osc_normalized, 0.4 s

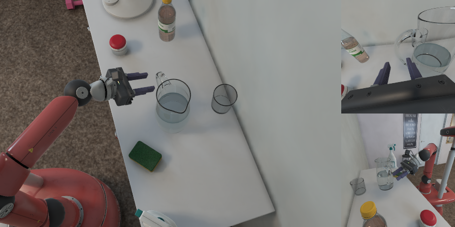R 466 361 129, 86 29 -43, 35 -94 6, 44. Camera 495 -75 996, 4 35 -94, 100 -9 1

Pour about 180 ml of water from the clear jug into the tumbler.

[0.236, 0.079, -0.005, -0.004, -0.012, -0.014, 0.20]
